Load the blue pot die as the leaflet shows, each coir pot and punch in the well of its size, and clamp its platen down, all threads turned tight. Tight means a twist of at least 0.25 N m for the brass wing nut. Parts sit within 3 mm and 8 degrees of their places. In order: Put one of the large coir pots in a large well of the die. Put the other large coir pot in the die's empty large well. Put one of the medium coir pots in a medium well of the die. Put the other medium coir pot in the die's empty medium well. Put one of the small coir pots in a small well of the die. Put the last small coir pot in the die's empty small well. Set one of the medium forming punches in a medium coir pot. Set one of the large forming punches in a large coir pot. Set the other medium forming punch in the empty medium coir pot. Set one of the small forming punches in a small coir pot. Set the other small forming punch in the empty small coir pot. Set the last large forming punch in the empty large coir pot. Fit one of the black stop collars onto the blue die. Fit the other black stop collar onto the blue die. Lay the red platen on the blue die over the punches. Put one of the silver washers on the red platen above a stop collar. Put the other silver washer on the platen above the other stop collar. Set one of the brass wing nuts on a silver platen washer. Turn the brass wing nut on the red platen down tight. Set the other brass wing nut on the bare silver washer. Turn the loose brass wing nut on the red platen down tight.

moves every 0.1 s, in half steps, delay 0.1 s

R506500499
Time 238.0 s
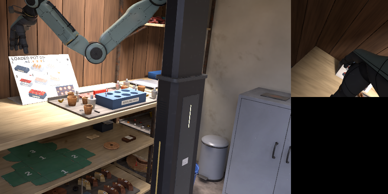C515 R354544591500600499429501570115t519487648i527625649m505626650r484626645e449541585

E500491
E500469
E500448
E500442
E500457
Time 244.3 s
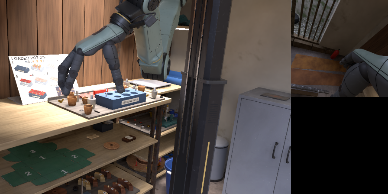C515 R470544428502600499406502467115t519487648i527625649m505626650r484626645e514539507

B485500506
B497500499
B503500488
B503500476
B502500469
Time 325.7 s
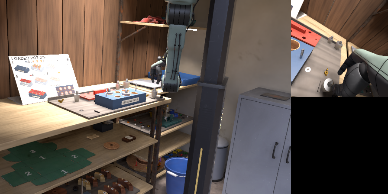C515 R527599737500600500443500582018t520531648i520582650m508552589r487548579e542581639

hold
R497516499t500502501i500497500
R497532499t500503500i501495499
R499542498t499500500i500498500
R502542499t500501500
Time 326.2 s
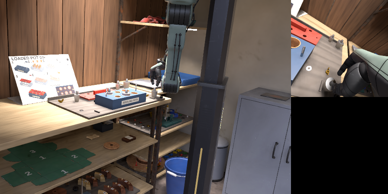C515 R526604737500600500443500582014t520533649i521579650m508552589r487548579e542582637

R502536499
R500526500
R500514500
hold
hold
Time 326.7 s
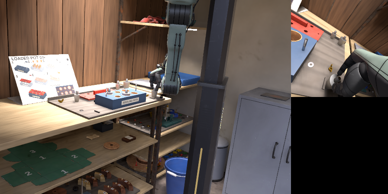C515 R527611737500600500443500582014t520533649i520580650m508552589r487548579e541583634

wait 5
Rt500504500i501495500
Rt500505500i501494500
Rt500505500i501494500
Rt500505500i501494500
Rt500504500i501494500
Rt499505500i500494500
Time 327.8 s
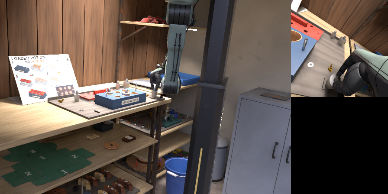C515 R527611737500600500443500582005t520539649i521573651m508552589r487548579e541583634

R500500500t500503499i500496499
R500500500t501508497i501492496m500500497r500500498
Rt501513496i502487495m500500496r500500496
Rm500500496
R500488500t501513496m500500496r500500497
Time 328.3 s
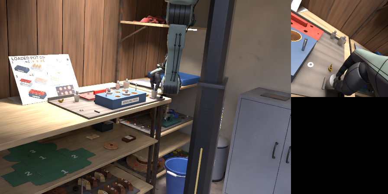C515 R527611737500600500443500582002t519541649i521570650m508552587r487548577e541583634

R500472500i502487496m500500496r500500497
R497452499m500500496r500500497
R495436494m500500496r500501497
R485424483m500500496r500501497
R471416470500502500500
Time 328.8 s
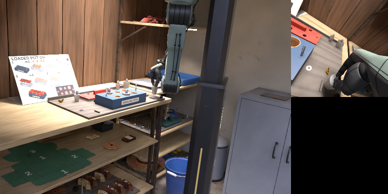C515 R526602737500600500443500582001t519541648i521571650m508553580r487549572e541582637

R454426454m500501497r500501497
R437446438498502501500
R430468428498504501500
R425484424r500502499
R425498424497502499500
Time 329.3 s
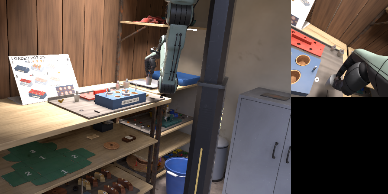C515 R515585725500600501445499584002t519541648i521571650m508554576r487550568e536583634

R430508428
R437516438498502501500
R449522448
R465528462
R481532480
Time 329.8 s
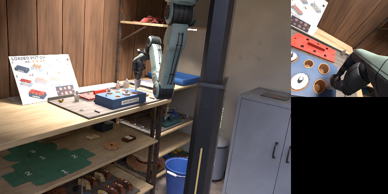C515 R494587705500600500447500585002t519541648i521571650m508554576r487552567e531587620

R492526493
hold
R500502500
hold
hold
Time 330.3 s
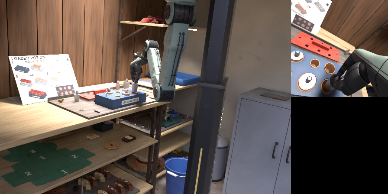C515 R492593702500600500447500585002t519541648i521571650m508554576r487552567e532589614

R499514498
R499530498
R499540498
R499544498
R499538498
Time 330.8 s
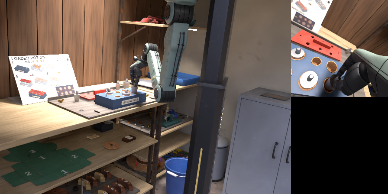C515 R491599702500600500447500585002t519541648i521571650m508554576r487552567e533589611

R501528497
R500514500
hold
hold
hold
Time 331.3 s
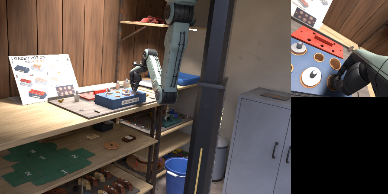C515 R491606702500600500447500585002t519541648i521571650m508554576r487552567e534590607

Rt501506498i501493498
Rt499500500i500499500
Rt500499500i500501500
hold
Rt501500500i500501500
Rt501499500i500501500
Rt500495500i499505500m500500501r500500501
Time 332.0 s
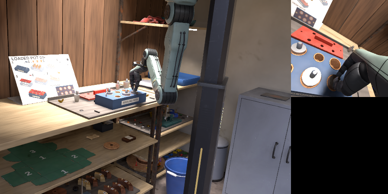C515 R491605702500600500447500585005t519539649i521572651m508554576r487552567e534590607

Rt500491499i499508499m500501504r500498505
Rt500492500i499508500m500500506r500499506
Rt500496500i499505500m500499509r500499506
Rr500499506
Rm500500503r500498505
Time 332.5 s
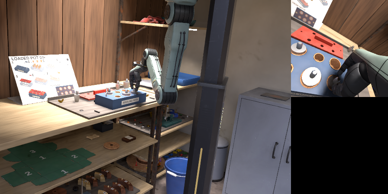C515 R491605702500600500447500585018t519530649i520582650m508553585r487550575e534590607

R500490500m499500503r500498504
R500472500r500499502
R495456512
R487450531m500500502
R476456555
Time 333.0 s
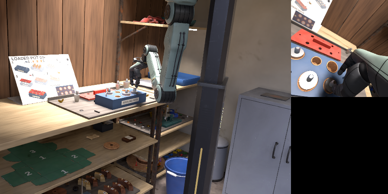C515 R491598704500600500447500585018t519530649i520582650m508553588r487548579e533589611

R466468578
R459478591
R458486593
R459490595503498501500
R459494595503498501500
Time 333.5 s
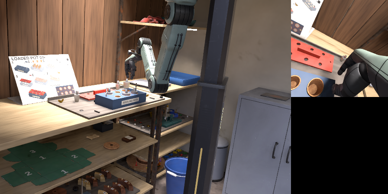C515 R481591727500600499447501585018t519530649i520582650m508552590r487548579e525582634

R459498595
R460500597
R459502595503498501500
R460504593
R463508586
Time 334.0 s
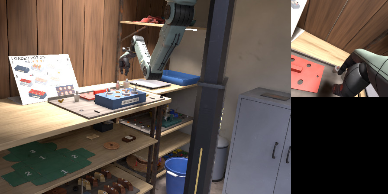C515 R469591753501600498445502584018t519530649i520582650m508552590r487548579e517568655

R467510580
R468514573
R472520564
R477526552
R485532532
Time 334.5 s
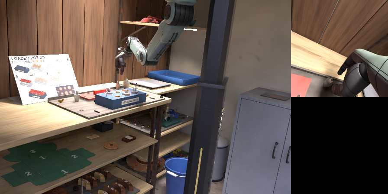C515 R461595774500600499445501584018t519530649i520582650m508552590r487548579e511551671

R493532513503498501500
R498522501
R501506497503500501500
hold
R500500500
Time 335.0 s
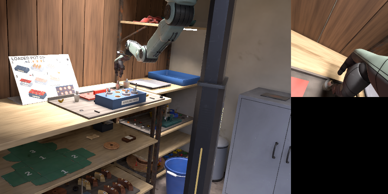C515 R459600777500600500445500583018t519530649i520582650m508552590r487548579e509547674

hold
hold
R500516500t500502500i500498500
R499532498i500496499
R499542498t500506499i501492498m500500498r500500498
R498542501t500499500i500498500m501500500r500500501
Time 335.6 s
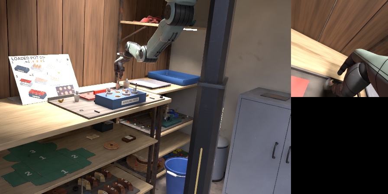C515 R459604777500600500445500583016t519532648i520580650m508552590r487548579e509547674

R500536500t500503499i500497499m500500499r500500499
R500526500t500499501i500503501m500500501r500500501
R501514497
hold
hold
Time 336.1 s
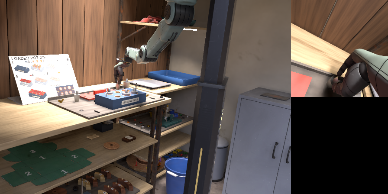C515 R459612777500600500445500583013t519533649i521579650m508552589r487548579e509546674

R500500500
hold
Rt500503500i500498500
Rt500507500i500495500
Ri500494500
Rt500506500i500494500
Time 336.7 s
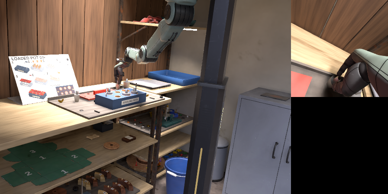C515 R459613777500600500445500583008t519537649i521576650m508552589r487548580e509546674

Rt500505500i501494500
Rt500501500i501494500
Rt501505498i501495498
Rt501510496i501492496m500500497r500500497
R500498500t501515495i502489495m500500496r500500496
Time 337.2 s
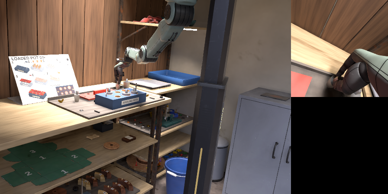C515 R459613777500600500445500583003t520540649i521571650m508552589r487548579e509546674

R500480500i502488496
R499460498t501512496m500500496r500500497
R500442491m500500496r500500497
R502430481m500500496r500500497
R502432465t501511497m500500496r500501497
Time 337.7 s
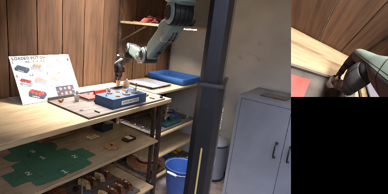C515 R459605776500600500445500583001t520542648i522571650m508553583r487548574e510548673

R502440452m500500496r500501497
R503448440
R506458427m500501497r500501497
R506468420497498499500
R507478409
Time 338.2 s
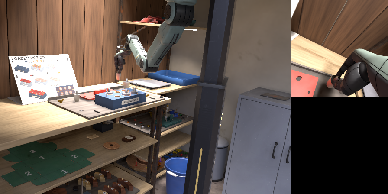C515 R460589762500600501445499583001t520542648i522571650m508553578r487550570e511560663

R506484398m500500499r500502499
R507492391497498499500
R509498390
R509502390497498499500
R507504391
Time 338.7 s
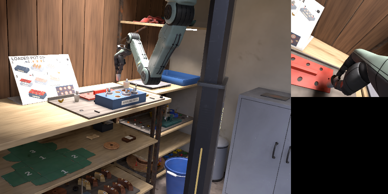C515 R463586732500600501444499583002t520542648i522571650m508554576r487552568e514574646

R506510394497498499500
R507514400
R506518411
R505522426
R502528452
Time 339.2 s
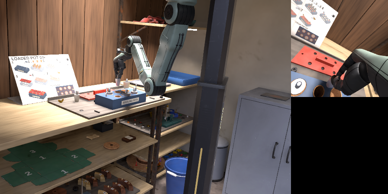C515 R464589705500600501443499582002t520542648i522571650m508554576r487552568e520584626

R501532475
R502524490
hold
hold
hold
R499514498
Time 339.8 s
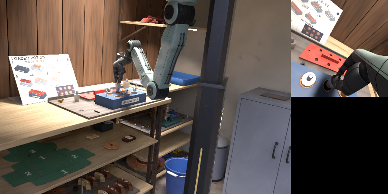C515 R465594700500600500443500582002t520542648i522571650m508554576r487552568e523587618

R499528498
R501536497
R502538499
R500534500
R500524500
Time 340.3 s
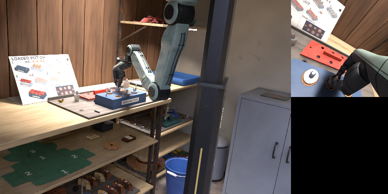C515 R465602699500600500443500582002t520542648i522571650m508554576r487552568e526588615

R499514498
hold
hold
hold
Rt501506498i501494498
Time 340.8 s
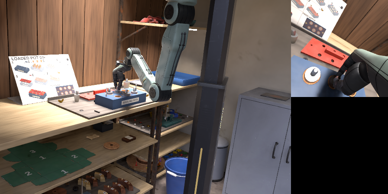C515 R465606699500600500443500582002t520542648i522571650m508554576r487552568e527588613

Rt499500500i500499500
Rt500499500i500501500
hold
Rt500499500i500501500
Ri500501500
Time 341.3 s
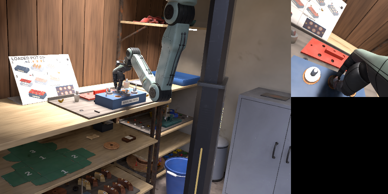C515 R465606699500600500443500582005t520540649i521573650m508554576r487552568e527588613

Rt500495500i499505500m500500501r500500501
Rt500492500i499508500m500500502r500498505
Rt500493500i499507500m500499508r500499506
Rm500499506r500499506
Rt500498500m500497506r500499506
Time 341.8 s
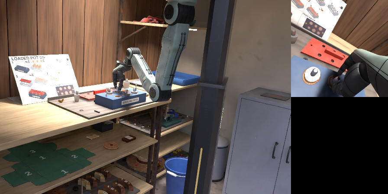C515 R465605699500600500443500582016t519532649i520581650m508553581r487551573e527588613

Rm500498505r500498505
R500490500r500498504
R500474500r500499502
R492458497m499501502
R475448490
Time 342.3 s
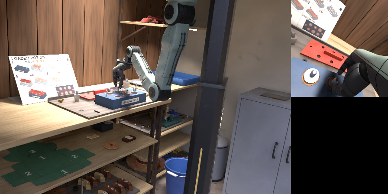C515 R465602699500600500443500582016t519531649i520582650m508550587r487548579e526588614

R452452484
R427466477m500501501
R411478471500502500500
R406486470m500501501
R408492469
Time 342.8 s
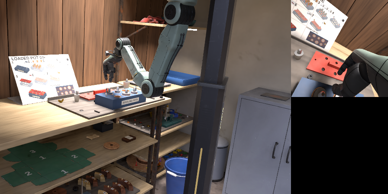C515 R447592694500600500444500583017t519531649i520582650m508552589r487548580e516585620

R408496469500502500500
R406500470
R405504468
R410508470
R416510471499502503500
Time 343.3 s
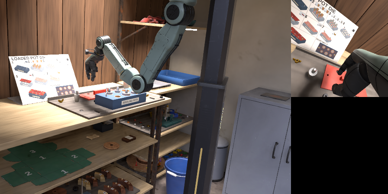C515 R420592685501600500445501583017t519531649i520582650m508552589r487548580e502580621

R427516477
R441524481
R461530486
R481532494
R495526498
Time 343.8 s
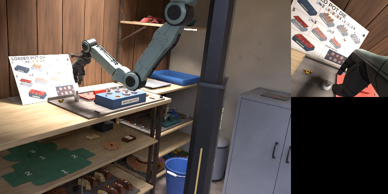C515 R404598680500600500445501584017t519531649i520582650m508552589r487548580e493577620

R502512499
R502502499
hold
hold
R498516501t501501500i500499500
R498532501t500505499i500495499m500500499r500500499
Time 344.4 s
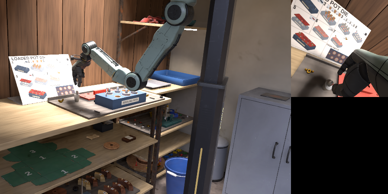C515 R404601680500600500445500584017t519531649i520582650m508552589r487548580e494577619

R500540500t500501500i500498500m500501500r500500501
R500542500t500502500i500497500r500501500
R502536499t501506499i501494499m500500498r500500498
R502526499t500499500i500501500m500500501r499500500
R499514498m500500501r500500501
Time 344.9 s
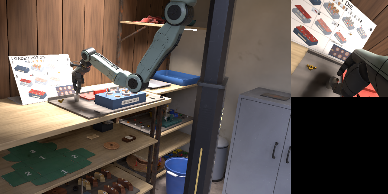C515 R404611680500600500445500584011t520535648i521577650m508553588r487549579e496579618

hold
R500500500i499501500
hold
Rt500501500i500499500
Rt500504500i500496500
hold
Rt500504500i500496500
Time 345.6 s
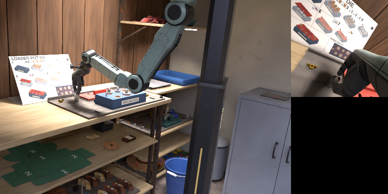C515 R404612680500600500445500584014t519533648i520579650m508553589r487549580e497579618

Rt500503500i501496500
Rt500503500i501495500
Rt500503500i501495500
Rt500503500i500496500
Rt500499500i500499500
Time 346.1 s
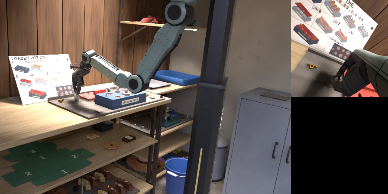C515 R404612680500600500445500584005t520539648i522572650m508553589r487549580e497579617

Rt500504499i500495499m500500499r500500499
Rt501509497i502491497m500500496r500500496
Rt501513497i502489496
R500498500t501512497m500500496r500500496
R500482500t501513497i501489496m500500496r500500497
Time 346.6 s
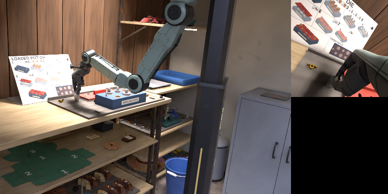C515 R404613680500600500445500584002t520540648i522569650m508553586r487549577e497579617

R502462499t501512497m500500496r500500497
R506444499i502488496m500500496r500500497
R514428497m500500496r500501497
R536420495
R560424494m500500497r500501497
